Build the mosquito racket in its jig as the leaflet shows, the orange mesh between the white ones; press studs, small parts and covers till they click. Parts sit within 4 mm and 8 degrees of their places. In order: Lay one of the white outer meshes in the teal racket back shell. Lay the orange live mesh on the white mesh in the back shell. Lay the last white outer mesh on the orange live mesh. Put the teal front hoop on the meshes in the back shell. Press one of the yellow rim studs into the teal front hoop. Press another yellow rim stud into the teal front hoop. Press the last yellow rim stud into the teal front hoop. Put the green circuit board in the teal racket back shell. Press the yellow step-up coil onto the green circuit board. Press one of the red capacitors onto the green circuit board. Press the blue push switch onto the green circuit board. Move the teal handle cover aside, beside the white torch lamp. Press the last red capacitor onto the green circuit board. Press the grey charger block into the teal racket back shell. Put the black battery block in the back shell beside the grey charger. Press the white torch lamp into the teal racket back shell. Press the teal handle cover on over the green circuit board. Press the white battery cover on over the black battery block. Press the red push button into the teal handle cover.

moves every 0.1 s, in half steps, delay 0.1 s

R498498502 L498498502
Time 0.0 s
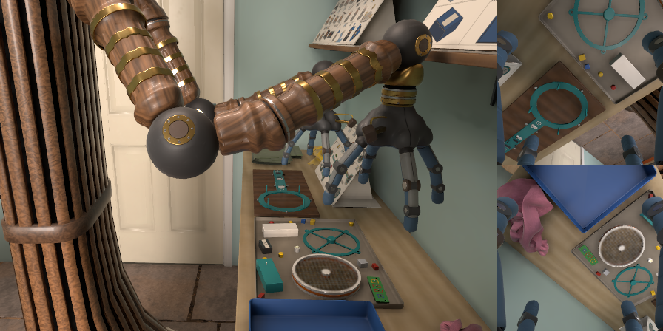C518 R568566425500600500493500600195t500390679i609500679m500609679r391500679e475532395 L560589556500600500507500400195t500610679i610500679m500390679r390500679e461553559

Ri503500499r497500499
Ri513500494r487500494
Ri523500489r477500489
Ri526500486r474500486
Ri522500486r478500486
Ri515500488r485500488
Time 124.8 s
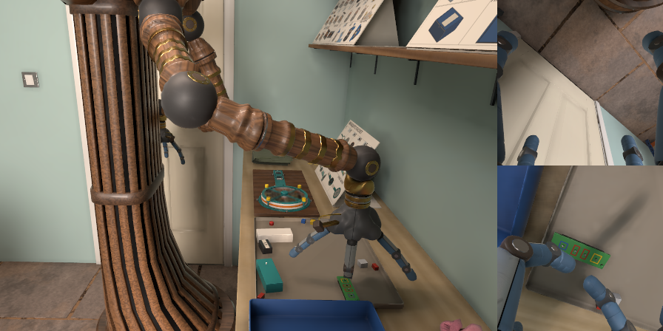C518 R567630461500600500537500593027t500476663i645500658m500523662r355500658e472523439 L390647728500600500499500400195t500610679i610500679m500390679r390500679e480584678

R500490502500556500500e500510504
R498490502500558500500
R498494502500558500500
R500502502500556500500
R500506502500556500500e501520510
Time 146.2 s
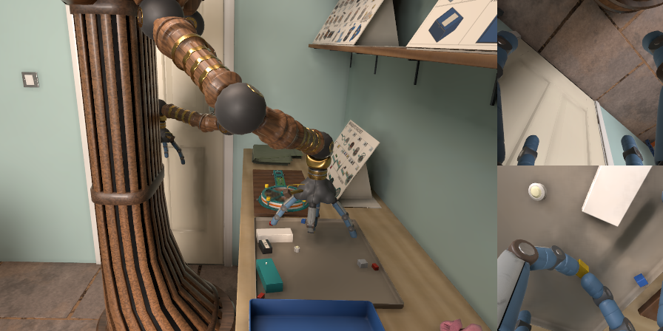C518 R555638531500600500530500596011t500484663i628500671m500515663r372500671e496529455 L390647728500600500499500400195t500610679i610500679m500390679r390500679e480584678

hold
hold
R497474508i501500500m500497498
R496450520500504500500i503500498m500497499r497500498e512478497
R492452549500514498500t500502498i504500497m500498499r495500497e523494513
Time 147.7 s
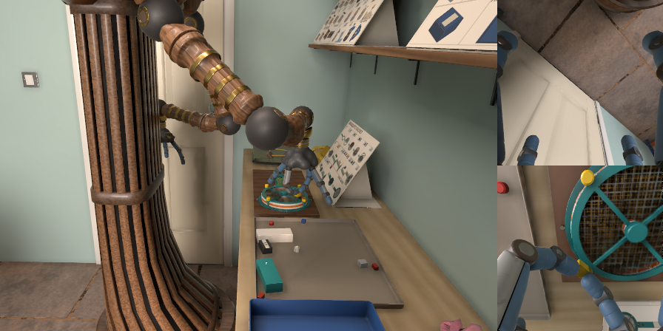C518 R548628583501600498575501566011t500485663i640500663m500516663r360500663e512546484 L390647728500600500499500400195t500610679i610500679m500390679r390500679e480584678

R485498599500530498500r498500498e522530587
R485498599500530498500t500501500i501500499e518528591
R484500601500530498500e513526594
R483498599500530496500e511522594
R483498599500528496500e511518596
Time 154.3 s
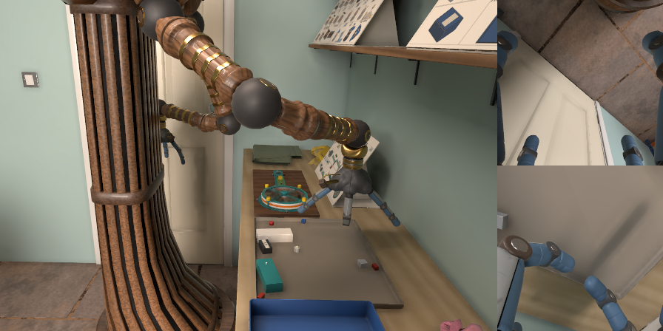C518 R581629523501600500527500596025t500478663i646500658m500522663r355500658e504527460 L390647728500600500499500400195t500610679i610500679m500390679r390500679e479584678

R531496401500472500500e492474479
R531498403500472500500e496474483
R531500403498472500500e497480490
R526514412498472500500e500494498
R523534426500474500500e507508509
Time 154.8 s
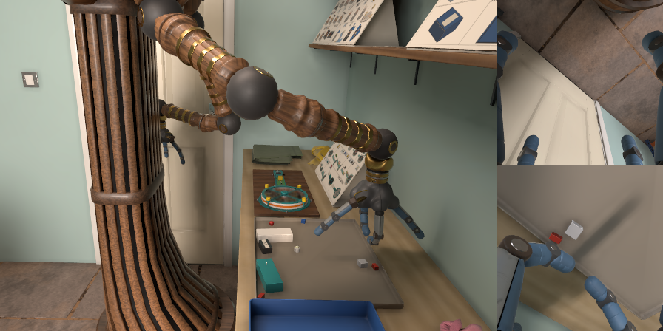C518 R590629495500600500499500600025t500478663i646500658m500522663r354500658e502521455 L390647728500600500499500400195t500610679i610500679m500390679r390500679e479584678

R514544451500480500500
R504542480498490498500
R500530500
R498512504
hold
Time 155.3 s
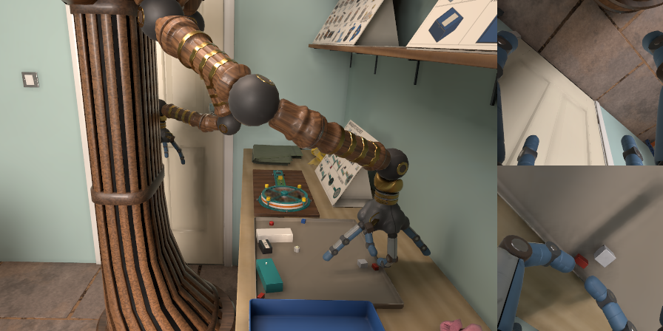C518 R593639487500600500487500599025t500478663i646500657m500522663r354500658e503525457 L390647728500600500499500400195t500610679i610500679m500390679r390500679e479584678

hold
hold
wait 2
R498496504
hold
hold
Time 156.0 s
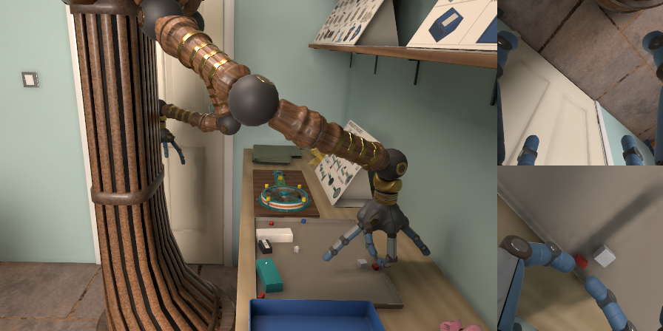C518 R593639487500600500487500599025t500478663i646500657m500522663r354500658e503525457 L390647728500600500499500400195t500610679i610500679m500390679r390500679e479584678

hold
R500512500500504500500
R500524502500506500500
R498526502500504500500
R498518502
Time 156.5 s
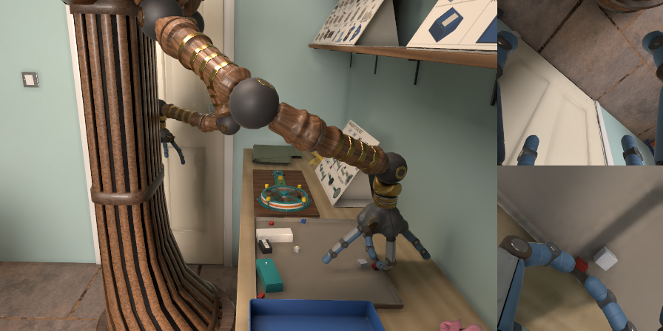C518 R593643487500600500490500599025t500478663i646500657m500522663r354500658e503527459 L390647728500600500499500400195t500610679i610500679m500390679r390500679e479584678

hold
R496500500
Rt500503500m500497500
Rt500505500m500495500
Rt500505500
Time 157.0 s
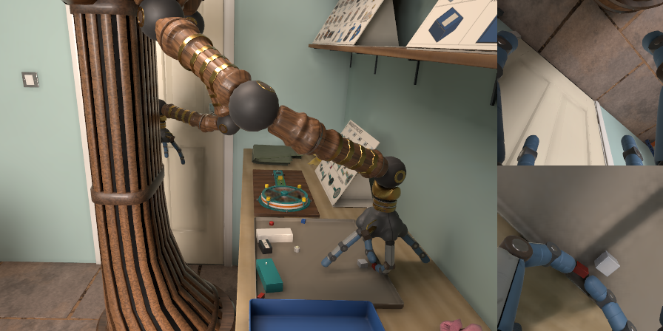C518 R593645487500600500490500599022t500479663i646500657m500521663r354500658e503528459 L390647728500600500499500400195t500610679i610500679m500390679r390500679e479584678

Rt500505500m500495500
Rt500505500m500495500
Rt500501500m500499500
Rt500502498i498500502m500497497r502500502
Rt500502497i493500506m500495496r507500506
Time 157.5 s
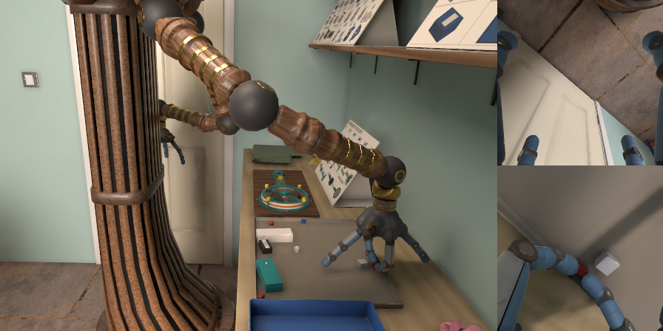C518 R593644487500600500490500599014t500483664i646500657m500517664r354500658e503528459 L390647728500600500499500400195t500610679i610500679m500390679r390500679e479584678

Rt500503497r508500506
Rt500503498i492500506r508500506
Ri492500506r508500506
R500494502i492500506r507500505
R500490502i492500505r507500505
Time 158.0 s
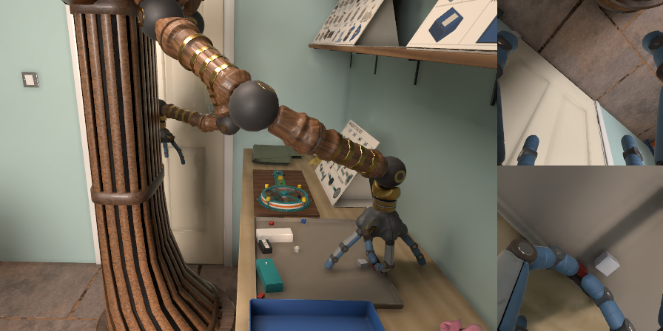C518 R593645487500600500490500599013t500484663i635500666m500517663r365500666e503528459 L390647728500600500499500400195t500610679i610500679m500390679r390500679e479584678

R498484502i494500504r507500504
R498480500
R498474500i497500502r503500502e507484495
R498470502e505480493
R498480502
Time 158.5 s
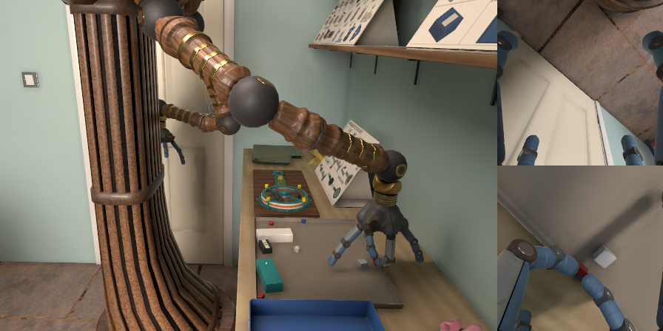C518 R593640487500600500490500600013t500484663i628500671m500517663r373500671e503526458 L390647728500600500499500400195t500610679i610500679m500390679r390500679e479584678

hold
hold
R498468502
R495438507500502500500i501500499m501496498r499500499
R486428533500510500500t500502499i504500498m501497498r496500498
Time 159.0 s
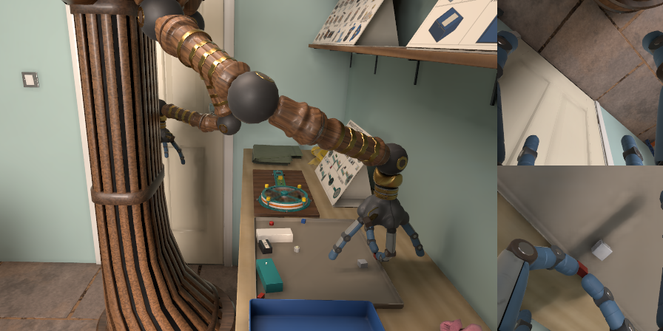C518 R593634487500600500490500600013t500484663i627500672m500517663r373500671e502523456 L390647728500600500499500400195t500610679i610500679m500390679r390500679e479584678

R476438566500520500500i506500496r494500497e503474490
R470462587500526500500i506500496m501497498r494500496e510488501
R465486599500530502500i505500496m501498499r495500496
R464498605502530502500i505500496r495500496
R464500605502530500500i504500497
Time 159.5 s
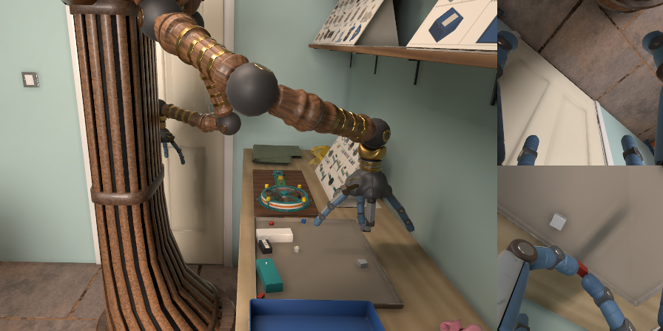C518 R586623507501600499512500599013t500484663i634500667m500517663r366500667e502519454 L390647728500600500499500400195t500610679i610500679m500390679r390500679e479584678

R464500603500530500500t500501499i504500497r497500498e519524528
R462498602500530500500r498500498e523522531
R462498602500530500500i502500498r498500498e522528535
R464500601500530500500i502500499e524532539
R464500603500530500500r498500499e525534545
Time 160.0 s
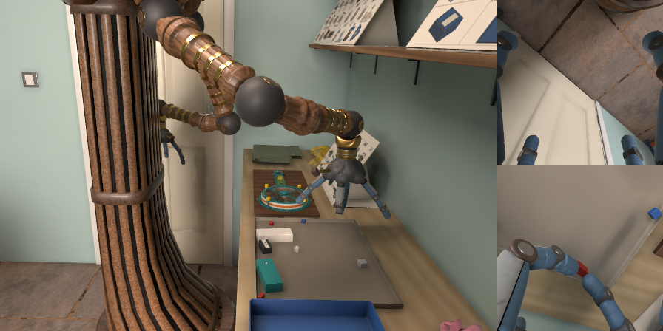C518 R576623536501600499541500591013t500484663i638500663m500517663r362500663e506526461 L390647728500600500499500400195t500610679i610500679m500390679r390500679e479584678

R464500603500530500500e525536549
R464498603500530500500e524536553
R464498601500530500500e524536555
R462498600502528500500e523536559
R462500600500528500500e523538565
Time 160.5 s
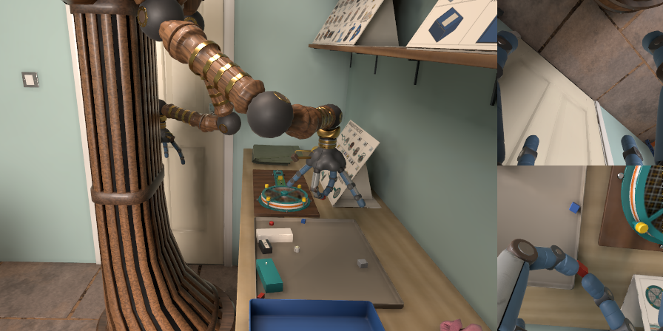C518 R567623564501600499566500575013t500484663i640500663m500517663r360500663e513536475 L390647728500600500499500400195t500610679i610500679m500390679r390500679e479584678

R464500601500530498500e522538571
R464500601500530498500e520536573
R462500600500530500500e519534577
R464498601500530500500e517532580
R464498601500530498500e515532582
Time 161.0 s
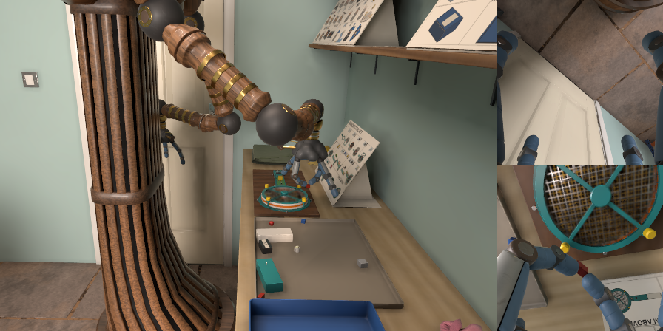C518 R558623592500600498585501553013t500484663i640500663m500517663r360500663e519546494 L390647728500600500499500400195t500610679i610500679m500390679r390500679e480584678

R464500601500530498500e513528584
R462500600502528498500e510526588
R464498601502528498500e506522589
R463498598500530498500e504520591
R463498598500530498500e504516593
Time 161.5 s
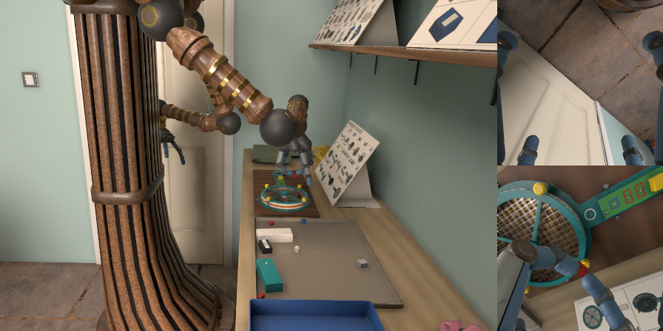C518 R548623620500600497596501527013t500484663i640500663m500517663r360500663e522553518 L390647729500600500499500400195t500610679i610500679m500390679r390500679e480584678

R463502598502530498500e500512593
R465508595502528498500e496508590
R471530579502524498500e489512577
R477550558502518498500e483516558
R489552529
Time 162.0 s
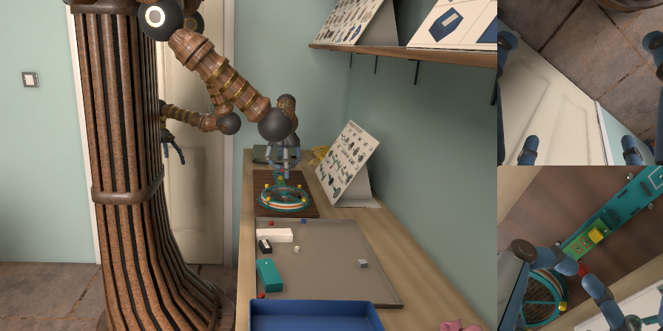C518 R539628645500600496600500500013t500484663i640500663m500517663r360500663e521556543 L390648729500600500499500400195t500610679i610500679m500390679r390500679e480584678

R495542506
R500522496
hold
hold
hold
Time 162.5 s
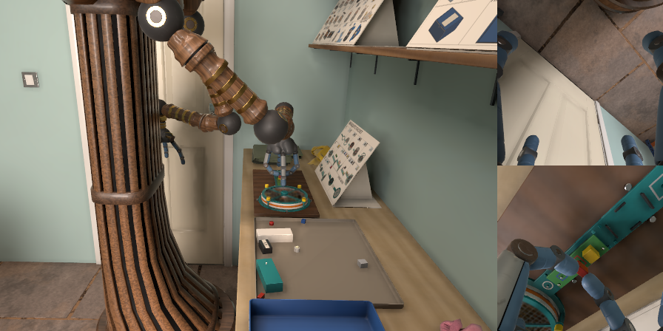C518 R539636647500600497600500498013t500484663i640500663m500517663r360500663e518559547 L390647728500600500499500400195t500610679i610500679m500390679r390500679e480584678

hold
hold
R496500496500502500500
R497500494
R498498496
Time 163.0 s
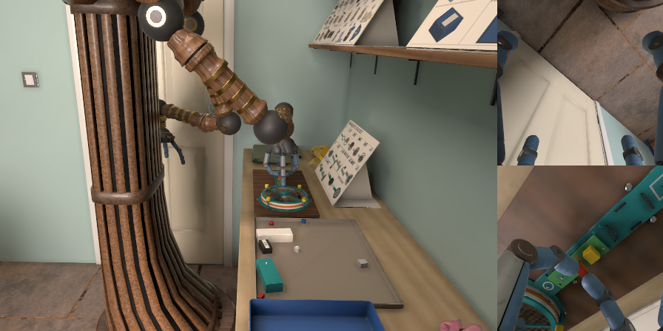C518 R538636647500600497600500498013t500484663i640500663m500517663r360500663e518559547 L390647729500600500499500400195t500610679i610500679m500390679r390500679e480584678

hold
hold
R498502500
R498506500
R498508498
R498508498
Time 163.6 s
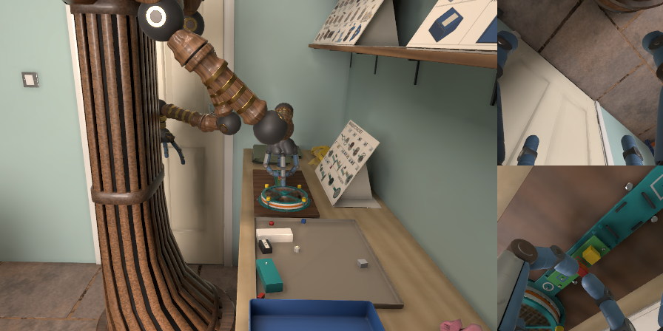C518 R539637647500600497600500498013t500484663i640500663m500517663r360500663e518560547 L390647729500600500499500400195t500610679i610500679m500390679r390500679e480584678

R498506498t500501500i500500499m499497498r500500499
R498506498
R498506498
R498506498
hold
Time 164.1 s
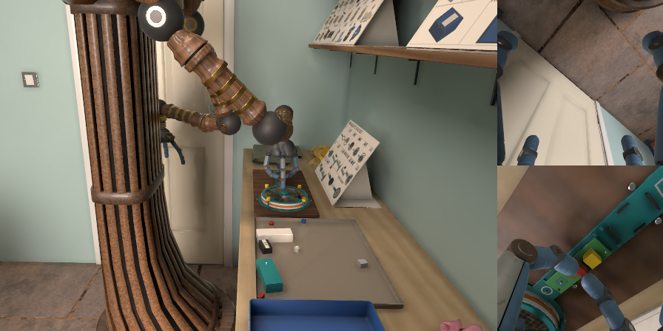C518 R539639647500600497600500498013t500484663i639500662m500516663r360500662e517560547 L390647729500600500499500400195t500610679i610500679m500390679r390500679e480584678

R498504498
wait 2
Rt500501500m500499500
Rt500500501m500499500
Rt500499500m500501500
Rt500498500m500502500
Rt500497500m500503500
Rt500496501m500504501
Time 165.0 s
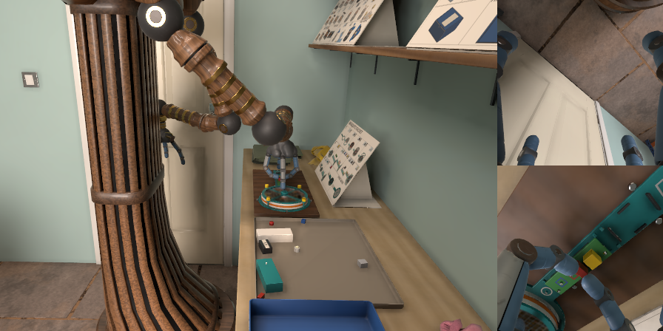C518 R539639647500600497600500498014t500483662i640500662m500517662r360500662e517560547 L390647729500600500499500400195t500610679i610500679m500390679r390500679e480584678

Rt500496500m500504500
Ri501500499m500502500r499500499
R498490498t500499500i503500498r497500498
R498474498i504500497r496500497
R500458486500496500500r496500497e516486486
